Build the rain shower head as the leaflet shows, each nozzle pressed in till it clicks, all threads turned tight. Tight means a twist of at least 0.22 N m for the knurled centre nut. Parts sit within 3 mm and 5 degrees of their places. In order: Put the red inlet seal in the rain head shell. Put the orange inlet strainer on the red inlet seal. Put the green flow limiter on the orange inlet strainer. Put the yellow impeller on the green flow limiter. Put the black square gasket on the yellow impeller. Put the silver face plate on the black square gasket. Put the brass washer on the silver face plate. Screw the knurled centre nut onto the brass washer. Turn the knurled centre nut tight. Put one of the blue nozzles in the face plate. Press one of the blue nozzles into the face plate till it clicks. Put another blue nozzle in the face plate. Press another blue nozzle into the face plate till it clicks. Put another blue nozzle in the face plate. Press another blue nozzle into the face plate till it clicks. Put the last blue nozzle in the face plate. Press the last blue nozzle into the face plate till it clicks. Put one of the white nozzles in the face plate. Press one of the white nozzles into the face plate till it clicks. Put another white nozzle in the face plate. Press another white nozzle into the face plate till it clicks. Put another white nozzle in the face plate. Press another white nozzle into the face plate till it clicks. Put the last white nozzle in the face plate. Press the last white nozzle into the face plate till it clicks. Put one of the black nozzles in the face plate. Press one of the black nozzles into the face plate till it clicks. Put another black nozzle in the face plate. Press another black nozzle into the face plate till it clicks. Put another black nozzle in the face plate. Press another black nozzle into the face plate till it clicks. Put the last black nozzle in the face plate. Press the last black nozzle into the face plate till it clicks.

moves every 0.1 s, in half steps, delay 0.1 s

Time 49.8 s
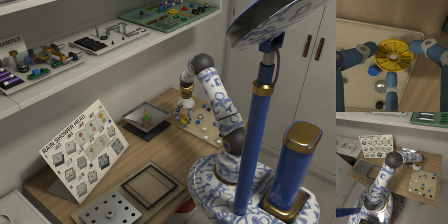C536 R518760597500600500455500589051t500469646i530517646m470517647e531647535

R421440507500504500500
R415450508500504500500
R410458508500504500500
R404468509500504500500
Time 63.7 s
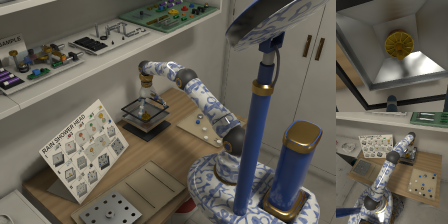C536 R467747602500600500400500493142t500407639i579548643m418547642e515666539

R502524501500498500500i514507479m485510479
R503534500i514508479m490509481
R503538500t500481486i513509479m490510481
R502534501i513509479m490510480
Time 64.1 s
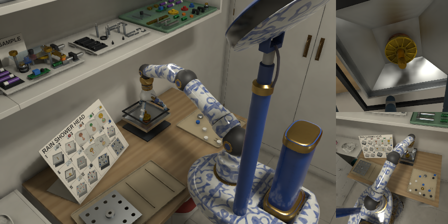C536 R468753603500600500400500492142t500406639i582545642m417545642e515668540

R500526500i512510479m490511480
R500520500i512510479m490511480
R500516500t500493497i500503495m501503495
R502512501500498500500t500501502i496500500m505500500
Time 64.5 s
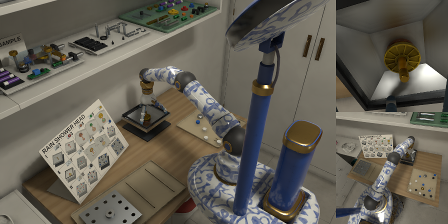C536 R468759602500600500400500492142t500406638i584546641m417547641e514671541

Rt500505504i492497503m507496503
R503500502t500508505m504497503
R502496501t500506502i492495504m507496503
R500492500t500510504i485491507m514492506
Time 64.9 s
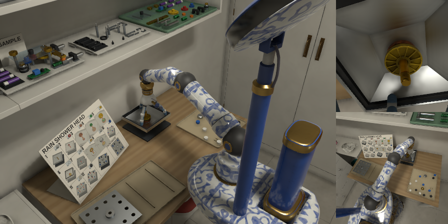C536 R468759603501600500400501492142t500410642i577545643m423545643e514672541

R500490500t500513505i480488508m519489507
Rt500498500i505503498m496502498
Rt500494498
Rm488507495
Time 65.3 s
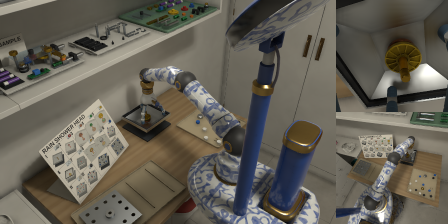C536 R468758603500600500400500491142t500416645i568539648m432539647e514671541

Ri505503497
hold
hold
hold
R500486500
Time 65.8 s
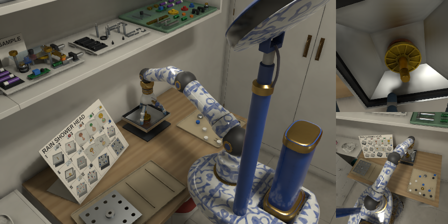C536 R468758603500600500400500491142t500412643i576544643m424544643e514671541

R500470497
R499450492
R498438483t500505503i497499502m501499501
R496442454t500510503i493496503m506496503
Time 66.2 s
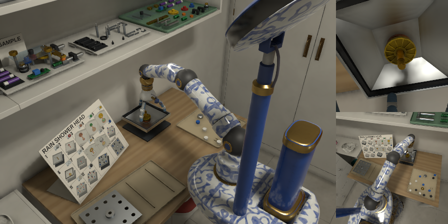C536 R468750602500600500400500492142t500412643i576544643m424544643e515667539

R492458423t500513503i489494503m510494503e500422444
R491472404500502500500t500508501i491494502e498424438
R490484399i491495501m508495501e502432438
R490494396498504499500i490494500m510495500e504442442
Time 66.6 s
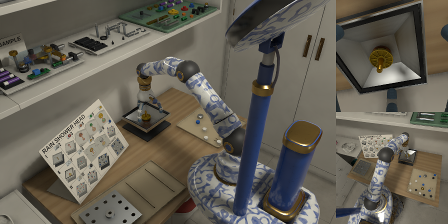C536 R466742584500600501400500492135t500425647i565538647m434538646e516652529

R490500396t500503500i490494500m511494500
R488504395t500508500i490494500m511494500
R488506395498502499500t500510500i490494500m511494500
R488506395t500509500i490494500m511494500
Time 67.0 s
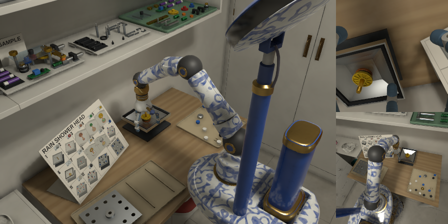C536 R463742561500600501400500494112t500431647i553531647m446531646e517640516

R490508396t500508500i490494500m511494500
R490510396500502500500t500508500i490494500m511494500
R488508395t500509500i490494500m511494500
R488508395498502499500t500509500i490494500m510494500
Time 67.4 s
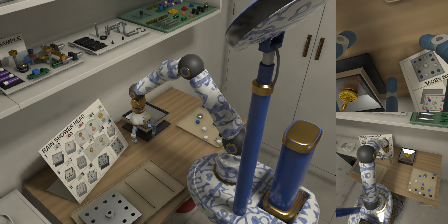C536 R461745538500600501400500496085t500442647i541523647m460524646e517634505

R490510396t500510500i489494500m510494500
R489510397t500509500i495498500m504497500
R490508396498502499500t500512500i495498500m504497500
R490508396t500512500
